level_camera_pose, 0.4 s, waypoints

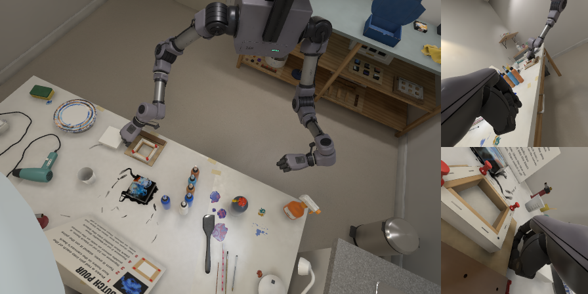R -320 1164 604, -32 94 10, -50 -8 -86, 0, tips 15 40 108, 21 50 109, 5 44 68, -12 41 60, -27 39 55. L 435 1028 455, -42 91 -3, 90 42 7, 0, tips 21 -44 80, 20 -45 124, 5 -44 74, -11 -40 66, -27 -38 60. Base. Camera 1914, 13 88 46, 99 -14 0
R420791401468594510450492414000t500500500i500500500m500500500r500500500l500500500 L609757364458591497590542507000t500500500i500500500m500500500r500500500l500500500 B500500500

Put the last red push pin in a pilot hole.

R424791399468594510450492414000t501501499i500498499l500500499 Li500499501
